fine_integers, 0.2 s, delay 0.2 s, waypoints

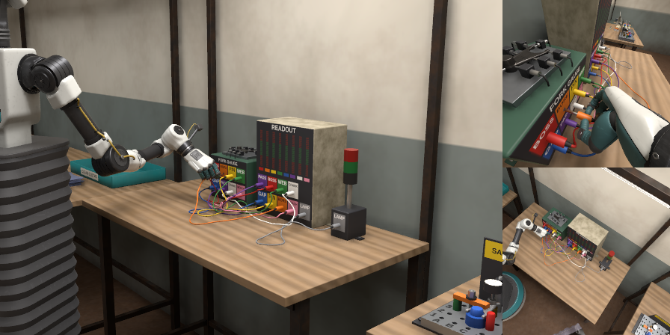R 480 -509 941, 43 -23 -87, -47 -88 0, 2, tips 19 34 106, 19 57 108, 6 45 63, -10 44 56, -22 42 51. Base. Camera -1423 -1417 1435, 91 36 -21, 37 -93 0
47955,-50945,94078,28409,-7118,7339,181,1887,3391,10617,1861,5655,10815,639,4489,6279,-995,4357,5572,-2184,4186,5084,0,0,0

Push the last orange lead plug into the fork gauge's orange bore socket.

48547,-51386,94360,28408,-7091,7361,51,1989,4195,10265,2048,4788,10359,639,4489,6179,-1005,4366,5552,-2184,4186,4984,6,-33,2
